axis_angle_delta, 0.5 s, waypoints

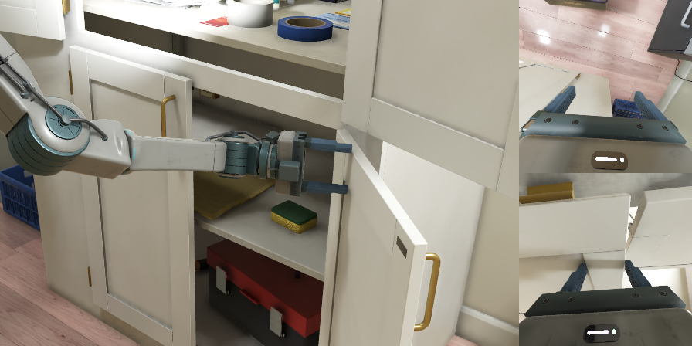R 501 -852 873, 32 -95 -1, 1 -1 100, 72. L 599 240 737, 0 0 -100, 0 100 0, 110. Camera -563 -1242 1406, 79 42 -44, 48 -88 3

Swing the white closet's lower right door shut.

right position: -0.5 4.4 0.1; rotation: -0.03 0.00 -1.00 23.1; gripper: 6.1
left position: 0.1 0.0 -0.1
